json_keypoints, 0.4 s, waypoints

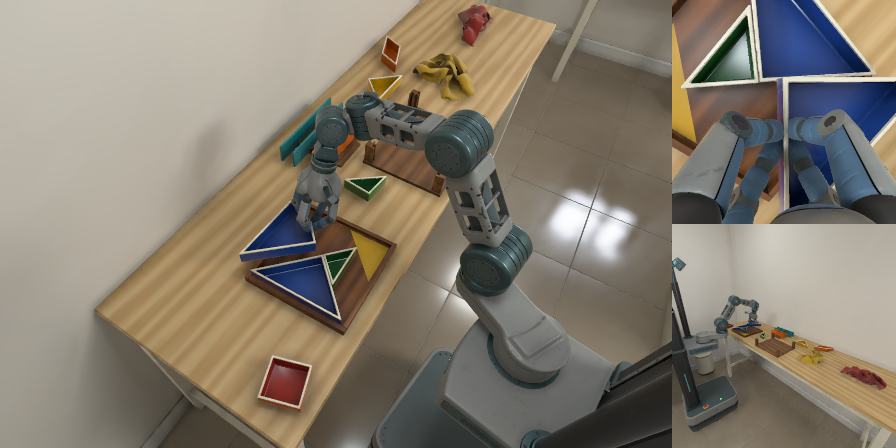R 614 78 106, -4 33 -94, 99 13 1, 5, tips 0 -11 156, 14 0 157, 0 13 156, -13 0 156. Base. Camera 163 541 963, 38 -47 -80, -76 -65 2
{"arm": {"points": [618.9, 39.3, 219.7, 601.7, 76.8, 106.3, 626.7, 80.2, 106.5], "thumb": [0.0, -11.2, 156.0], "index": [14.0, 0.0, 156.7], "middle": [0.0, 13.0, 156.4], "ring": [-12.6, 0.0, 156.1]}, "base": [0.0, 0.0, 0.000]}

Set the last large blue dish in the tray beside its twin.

{"arm": {"points": [623.3, 19.5, 212.1, 605.6, 57.2, 99.1, 625.2, 61.2, 99.1], "thumb": [0.0, 8.5, 143.6], "index": [-17.4, 0.0, 134.5], "middle": [0.0, -18.1, 134.6], "ring": [16.9, 0.0, 135.1]}}
